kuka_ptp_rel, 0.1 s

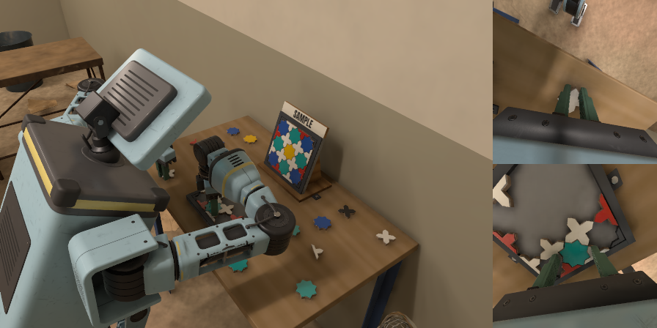R joints 115 15 -81 110 87 -99 118, 410 -1 35, 0 1 -100, -39 -92 -1, 61. L joints 126 64 -95 140 90 -88 -90, 353 246 15, 0 0 -100, -25 97 0, 17. Torso joints 343. Base. Camera -11 -806 878, 45 66 -60, 83 -56 0

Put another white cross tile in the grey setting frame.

R: GRIP(63.6)
L: GRIP(8.2)
